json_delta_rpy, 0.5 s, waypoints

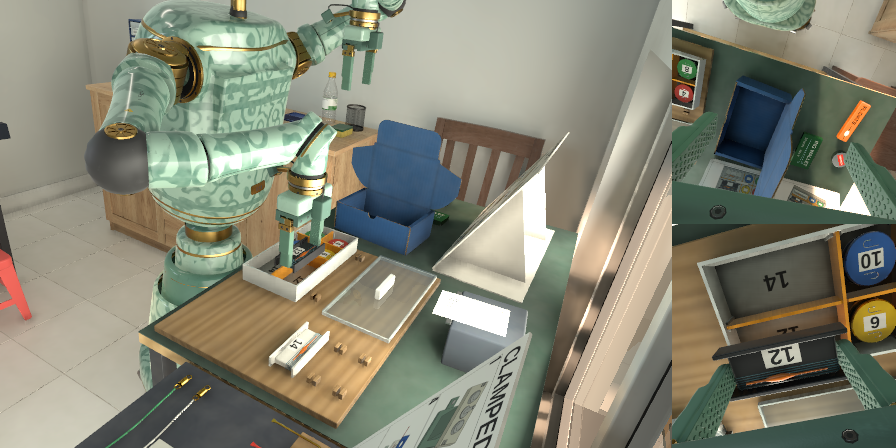R 414 -241 88, -1 0 -100, 7 100 0, 87. L 330 138 337, 0 0 -100, 0 100 0, 110. Camera 765 -920 519, -35 83 -44, 90 43 10

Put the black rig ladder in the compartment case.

{"right": {"position": {"x": -1.3, "y": 6.9, "z": 0.2}, "rotation": {"roll": 0.2, "pitch": 0.0, "yaw": 0.0}, "grip": 0.70}, "left": {"position": {"x": -0.2, "y": 0.0, "z": 0.0}}}
